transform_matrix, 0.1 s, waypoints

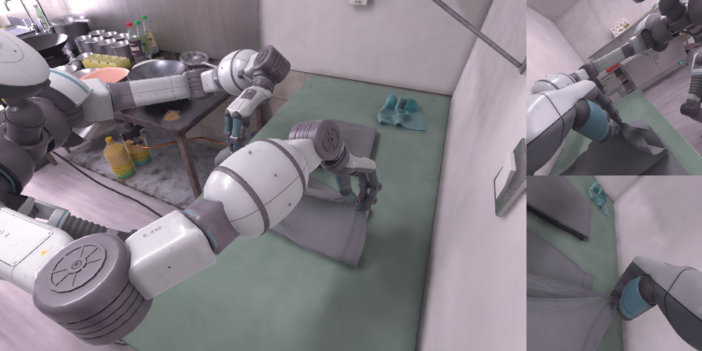R 989 -92 131, 21 -30 -93, 81 58 0, 0, tips 20 53 151, 25 70 154, 6 67 152. L 667 76 202, -16 -33 -93, 41 84 -37, 0, tips 21 -54 151, 32 -68 154, 6 -67 153. Base. Camera 785 -590 697, -6 73 -68, 100 3 -5
right matrix: -0.543 0.812 0.214 0.989 0.754 0.584 -0.302 -0.092 -0.371 -0.003 -0.929 0.131; gripper: 0.000; thumb: 0.020 0.053 0.151; index: 0.025 0.070 0.154; middle: 0.006 0.067 0.152
left matrix: -0.897 0.410 -0.165 0.667 0.442 0.835 -0.326 0.076 0.004 -0.365 -0.931 0.202; gripper: 0.000; thumb: 0.021 -0.054 0.151; index: 0.032 -0.068 0.154; middle: 0.006 -0.067 0.153
base: 0.000 0.000 0.000

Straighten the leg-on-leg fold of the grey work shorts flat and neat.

right matrix: -0.532 0.819 0.214 0.991 0.761 0.574 -0.302 -0.085 -0.370 0.002 -0.929 0.125; thumb: 0.025 0.079 0.138; index: 0.029 0.047 0.144; middle: 0.007 0.061 0.149
left matrix: -0.897 0.421 -0.137 0.673 0.443 0.854 -0.275 0.087 0.002 -0.307 -0.952 0.190; thumb: 0.026 -0.082 0.137; index: 0.029 -0.045 0.144; middle: 0.006 -0.059 0.149
base: 0.000 0.000 -0.001
